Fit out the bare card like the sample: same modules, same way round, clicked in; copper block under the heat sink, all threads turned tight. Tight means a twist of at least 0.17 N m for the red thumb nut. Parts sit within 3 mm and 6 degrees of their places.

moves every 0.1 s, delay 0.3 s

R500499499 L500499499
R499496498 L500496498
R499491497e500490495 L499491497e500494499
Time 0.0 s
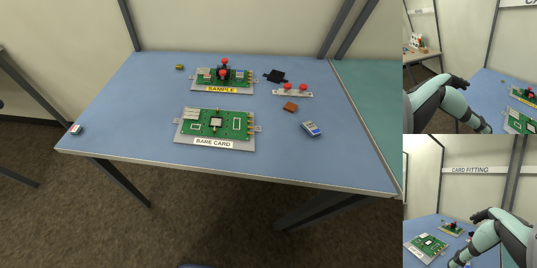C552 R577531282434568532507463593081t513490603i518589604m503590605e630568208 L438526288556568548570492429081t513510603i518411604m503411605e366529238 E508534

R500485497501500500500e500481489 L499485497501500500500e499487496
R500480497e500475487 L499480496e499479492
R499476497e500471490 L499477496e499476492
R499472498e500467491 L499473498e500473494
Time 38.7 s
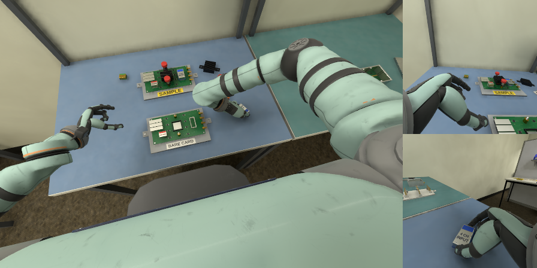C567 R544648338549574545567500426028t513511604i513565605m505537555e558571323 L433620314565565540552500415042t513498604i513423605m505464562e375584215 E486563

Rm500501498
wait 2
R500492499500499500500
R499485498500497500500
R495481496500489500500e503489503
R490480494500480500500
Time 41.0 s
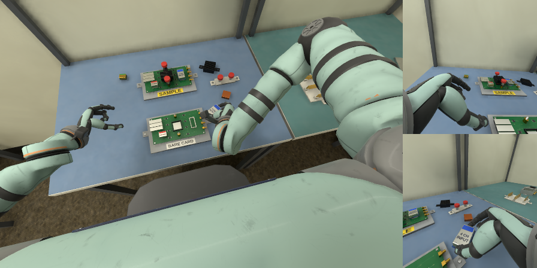C567 R513634329451574546568500573028t513511604i513565605m505538552e563560326 L432620314565565540552500415042t513498604i513423605m505464562e375584215 E486563

R481503497500467501500e498481502
R481504497500468501500
R483506497500473500500e485485502
R486507498500478500500e495495501
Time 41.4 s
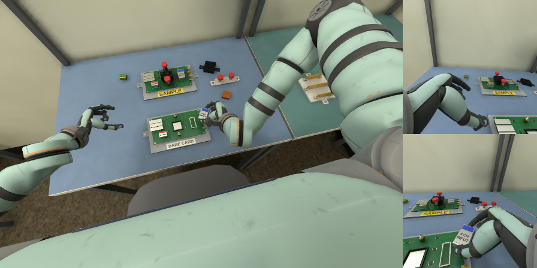C567 R502636326434574512519500598028t513511604i513565605m505538552e563549328 L432620314565565540552500415042t513498604i513423605m505464562e375585215 E486563

R491507499500485500500e500502500
R496507499500492500500
hold
R500500499
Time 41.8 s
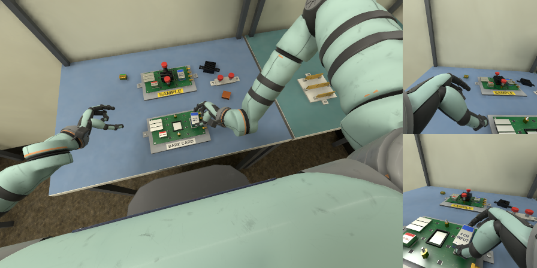C567 R495639324434574487480500598028t513511604i513565605m505538552e559547329 L433620314565565540552500415042t513498604i513423605m505464562e375585215 E486563

hold
hold
R500502501499499500500
R499506501
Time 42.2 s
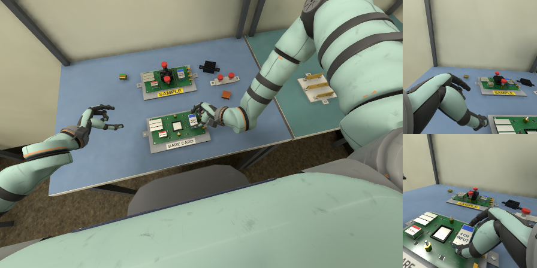C567 R494641323435574484476500597028t513511604i513565605m505538552e558547329 L432620314565565540552500415042t513498604i513423605m505464562e375584215 E486563

R500507500
R500506500500499500500
R501503499
R501500499
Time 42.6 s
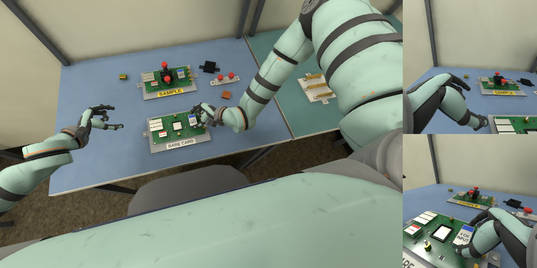C567 R494643324435574483475501597028t513511604i513565605m505538552e558549328 L432620314565565540552500415042t513498604i513423605m505464562e375585215 E486563

hold
hold
R500503499t503534490i504466488m500500501
R500507499t506550477i508452474
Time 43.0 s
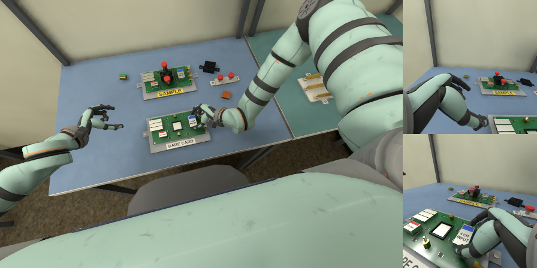C567 R494645324435574482474501597028t513511604i513565605m505538552e557550329 L432620314565565540552500415042t513498604i513423605m505464562e375585215 E486563

R500511499t506554471i508449467
R500514499t505555470i509448466
R500513500499501499500
R499510501t504552470i507447469
R498504502t503549473i506447472m500500499
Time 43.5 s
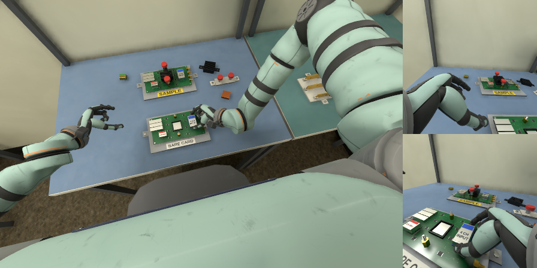C567 R494646324435574482474500597026t516513604i514566604m505538553e557552329 L432620314565565540552500415042t513498604i513423605m505464562e375585216 E486563

R498498503t502546477i505448476
R499493504t503547474i506446472
R499491503t505550471i507445470
R500491502t507552470i508446470
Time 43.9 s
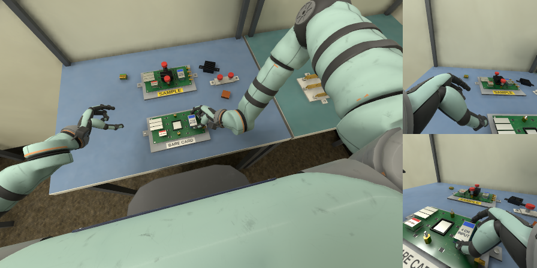C567 R494646324435574482474500597025t516516603i515569603m505538553e557552330 L432620315565565540552500415042t513498604i513423605m505464562e375585217 E486563

Rt508551470i509447471
Rt508548475i508449475
Rt506542481i508453481
Rt504531490i505465490
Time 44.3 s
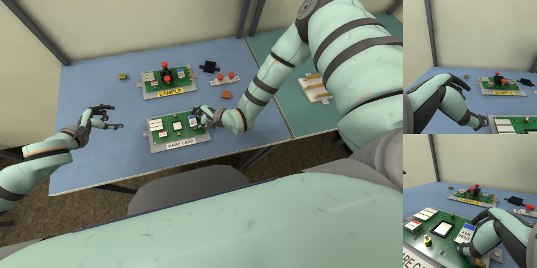C567 R494645323436574482475502597026t511515604i512568603m505538552e557550328 L433620314565565540552500415042t513498604i513423605m505464562e375584215 E486563

R501494503t501511498i501488499
Rt500501500i499501499
Rt500501500i498503499
Rt501501499i500504499
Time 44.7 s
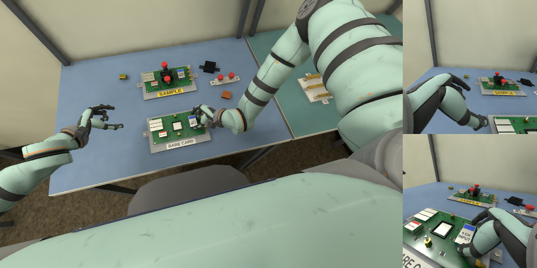C567 R494645323436574482475502597027t511513604i513567604m505538552e557550328 L433620314565565540552500415042t513498604i513423605m505464562e375584215 E486563

Rt501501499i500504500
Rt501497499i500506500m500500502
Rt502492500i501507501m500499505
Ri501504501
